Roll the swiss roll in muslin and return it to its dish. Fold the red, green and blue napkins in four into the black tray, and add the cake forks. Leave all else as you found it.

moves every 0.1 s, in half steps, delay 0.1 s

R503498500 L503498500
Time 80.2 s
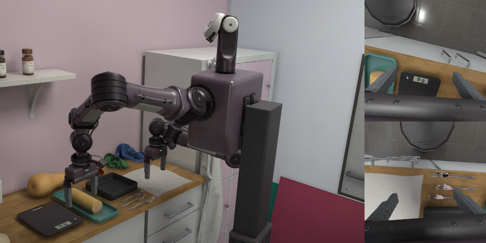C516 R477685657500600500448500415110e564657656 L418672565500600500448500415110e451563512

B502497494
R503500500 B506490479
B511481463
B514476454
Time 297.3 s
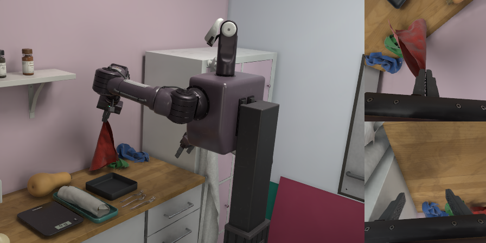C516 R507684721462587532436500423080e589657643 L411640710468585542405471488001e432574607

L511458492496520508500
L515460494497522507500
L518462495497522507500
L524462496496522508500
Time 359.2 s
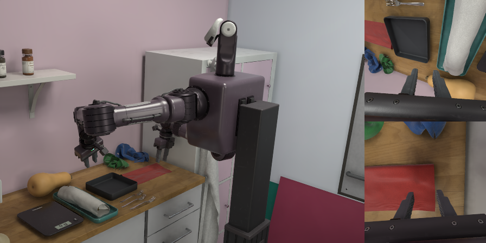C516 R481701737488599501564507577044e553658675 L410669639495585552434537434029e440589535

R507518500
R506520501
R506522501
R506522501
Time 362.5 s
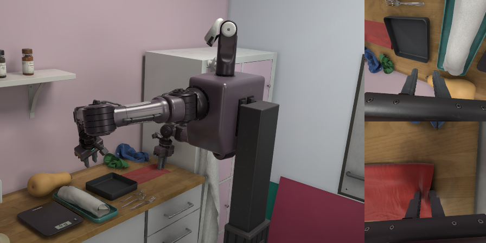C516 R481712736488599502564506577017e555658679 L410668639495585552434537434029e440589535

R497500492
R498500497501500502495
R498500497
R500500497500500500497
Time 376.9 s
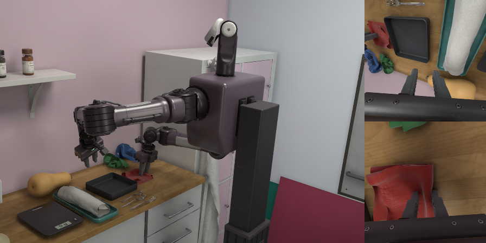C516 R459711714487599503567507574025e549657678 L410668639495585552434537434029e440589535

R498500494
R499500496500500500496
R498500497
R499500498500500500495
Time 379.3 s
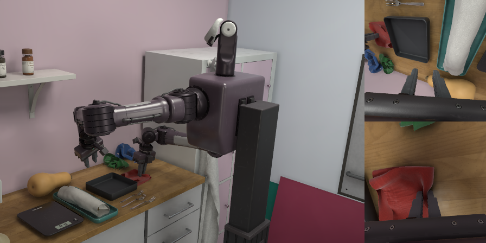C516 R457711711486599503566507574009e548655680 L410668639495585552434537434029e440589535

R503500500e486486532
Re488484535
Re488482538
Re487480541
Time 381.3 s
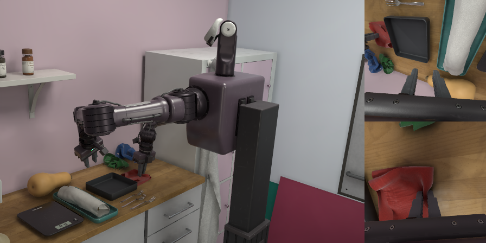C516 R457711711486599503567507574009e538625719 L410668639495585552434537434029e440589535

R501494502498498501500
R500504500500500500500
hold
hold
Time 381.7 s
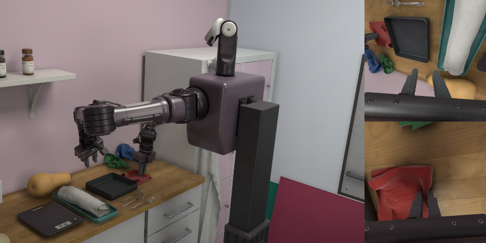C516 R457711711486599503567507574009e537622721 L410668639495585552434537434029e440589535

hold
hold
hold
hold
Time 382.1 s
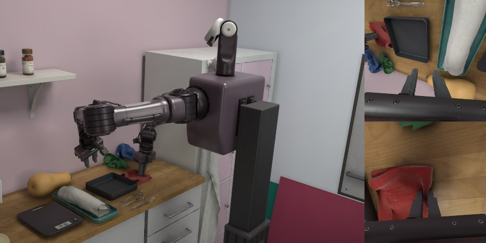C516 R457711711486599503567507574009e537622721 L410668639495585552434537434029e440589535

hold
hold
hold
hold
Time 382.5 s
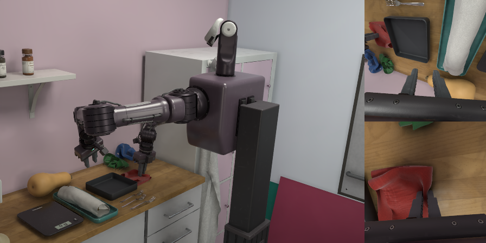C516 R457711711486599503567507574009e537622721 L410668638495585552434537434029e440589535

hold
hold
hold
hold
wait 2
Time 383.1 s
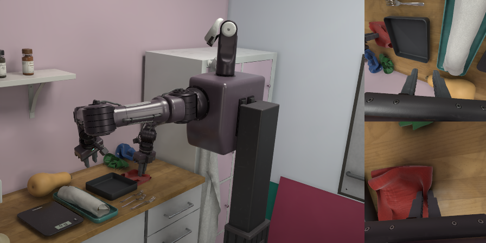C516 R457711711486599503567507574009e537622721 L410668638495585552434537434029e440589535

hold
hold
hold
hold
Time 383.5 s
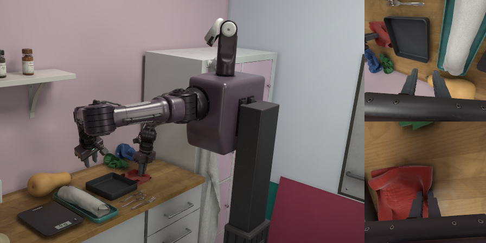C516 R457711711486599503567507574009e537622721 L410668639495585552434537434029e440589535

hold
hold
hold
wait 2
R500500500e499514491
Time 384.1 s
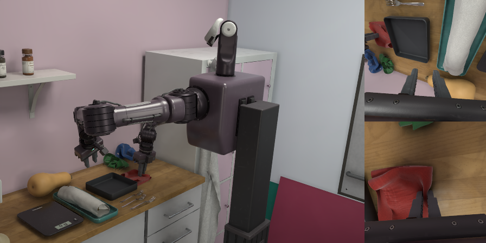C516 R457711711486599503567507574009e537622721 L410668639495585552434537434029e440589535

Re506534481
Re510546473
Re510546469
Re509546464
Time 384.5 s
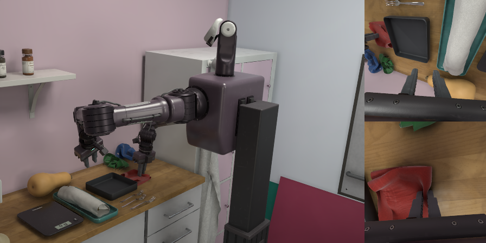C516 R457711711486599503567507574009e539628718 L410669639495585552434537434029e440589535

Re508544463
Re504542461
Re505540458
Re502538454
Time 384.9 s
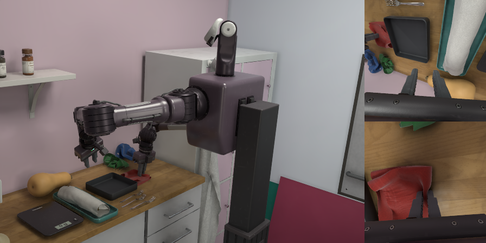C516 R457711711486599503567507574009e542638710 L410669639495585552434537434029e440589535

Re504534453
Re503532452
Re503530452
Re503528452
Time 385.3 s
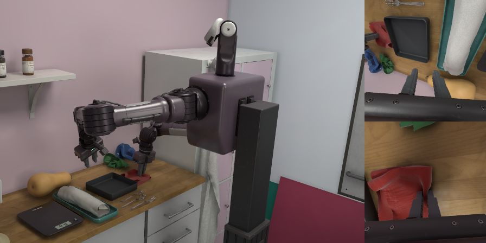C516 R457711711486599503567507574009e544648698 L410669639495585552434537434029e440589535

Re504524453
Re506520457
Re507518461
Re506514467
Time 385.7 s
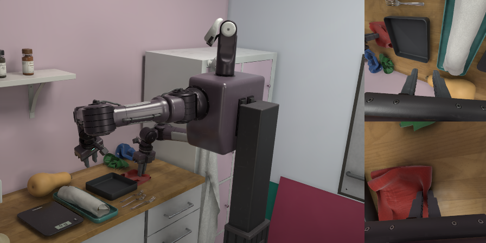C516 R457711711486599503567507574009e545652690 L410668639495585552434537434029e440589535

R506502501
hold
R504500502
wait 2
R503498500
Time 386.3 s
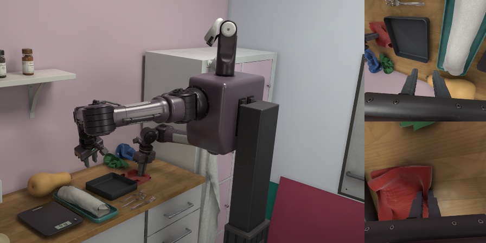C516 R457711711486599503567507574009e546654685 L410669639495585552434537434029e440589535

R503494500501500502500
R503488500502502503500
R502482499503502505500
R500478497503500505500
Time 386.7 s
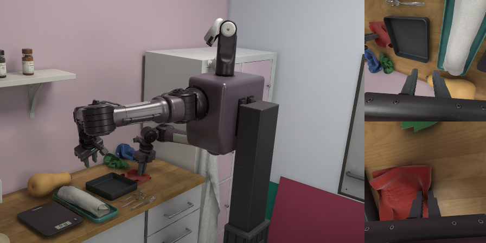C516 R457710711485599504567507574009e547654685 L410669639496585552434537434029e440589535

R499476496503500505500
R499474496505502507500
R500474497505502507500
R500474497503504505500
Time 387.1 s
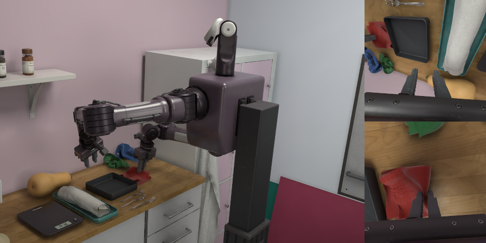C516 R456704710480598508567508573009e549655683 L410668639495585552434537434029e440589535

R499472496502506506500
R497466492503508508500
R497462492503510508500
R499460491501514509500
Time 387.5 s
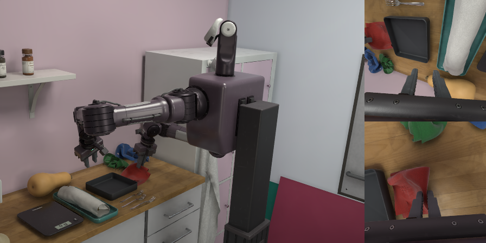C516 R455697708475596511571510569009e550656681 L410668639495585552434537434029e440589535

R499458491501516509500
R499456491501516509500
R496456491501516509500
R497458492501516509500
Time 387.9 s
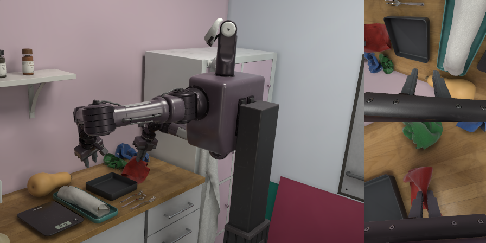C516 R454689706471595515578514561009e551657679 L410668639495585552434537434029e440589535

R499458491501516509500
R499460491500516507500
R497464492500516507500
R498470494500514507500
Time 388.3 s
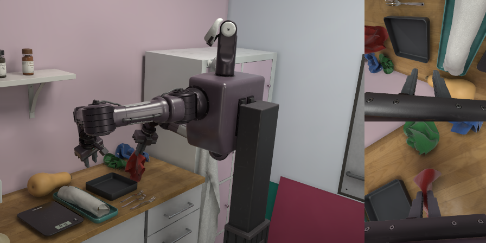C516 R453680704468593519584519551009e551657677 L410668639495585552434537434029e440589535

R500474497499510506500
R502482496500506503500
R502488496501504502500
R502494499501502502500
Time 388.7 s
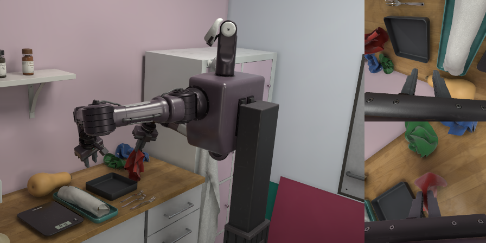C516 R452675703466592522587522545009e550657676 L410669639495585552434537434029e440589535

hold
hold
hold
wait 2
R506494501500504503500
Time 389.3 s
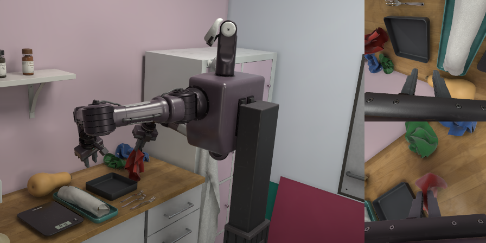C516 R452675703466591522587522545009e550657677 L410669639495585552434537434029e440589535

R506488501499506506500
R506480501500508507500
R507472503500512510500
R508466501499516513500
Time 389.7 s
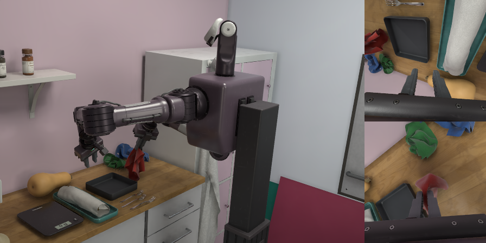C516 R453673703464590523588525541009e551657677 L410669639495585552434537434029e440589535

R508462501498518514500
R508460501499520516500
R508456501500522517500
R510454503498522518500
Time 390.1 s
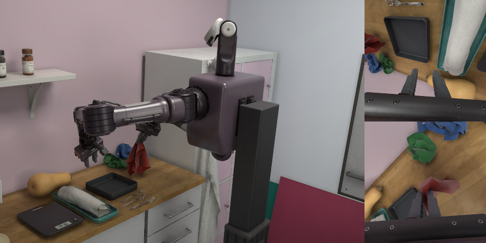C516 R454664704457586529589536527009e555658680 L410669639495585552434537434029e440589535

R510456500498520518500
R509458499497518517500
R507458500499518516500
R506460501497516517500
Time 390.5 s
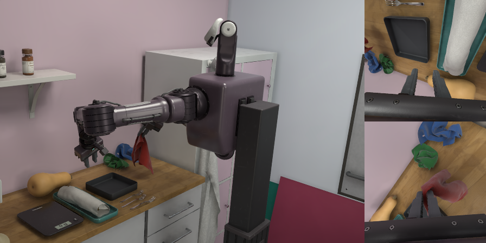C516 R455655704451581534587547514009e557658682 L410668639495585552434537434029e440589535

R506462501497514517500
R506460498497514520500
R505456497497516520500
R505456497497516520500
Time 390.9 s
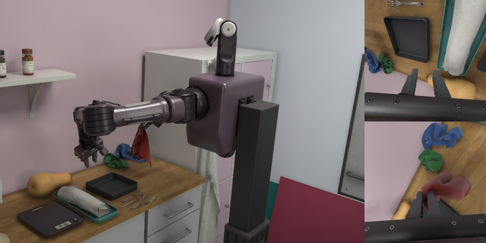C516 R456647704445574538581558503009e558657687 L410669639495585552434537434029e440589535

R506454498496514522500
R506454498496514522500
R506456498495514521500e503482542
R506458498495514521500e503482542
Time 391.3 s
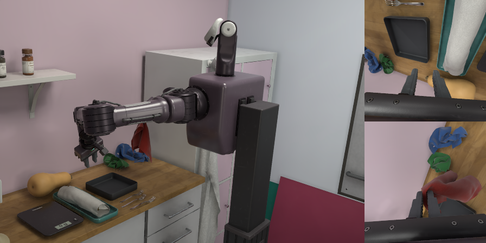C516 R456637703439566543570571492009e559654694 L410669639495585552434537434029e440589535

R506458498495512521500
R506462498497510520500
R506466498497510517500
R504472499498510514500
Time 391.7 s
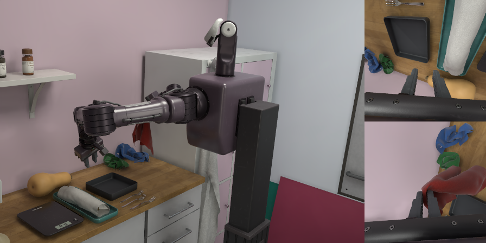C516 R457628703433558547558580483009e560651702 L410669639495585552434537434029e440589535

R504476499498508511500
R504484499499504508500
R504490499
R504494499500502503500
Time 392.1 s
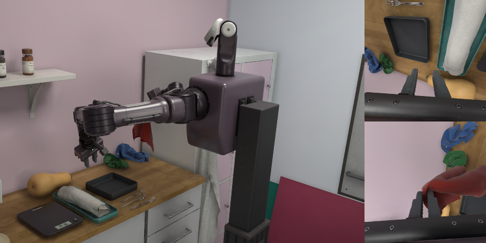C516 R457623702431553550549584478009e559647708 L410669639495585552434537434029e440589535

hold
R503498500500500500500
hold
hold
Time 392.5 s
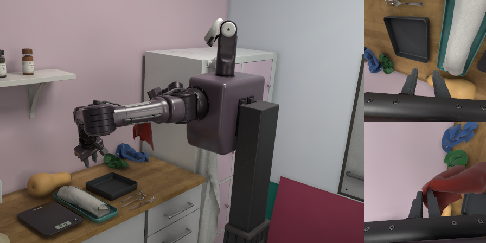C516 R457622702431553550548585477009e559647708 L410668639495585552434537434029e440589535

hold
hold
hold
hold
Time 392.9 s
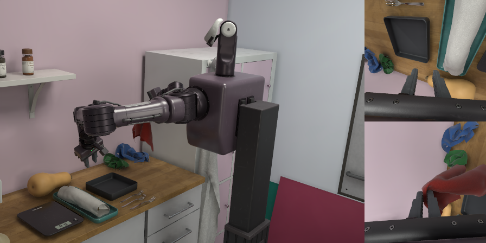C516 R457622702431553550548585478009e559647708 L410669639495585552434537434029e440589535

hold
hold
hold
hold
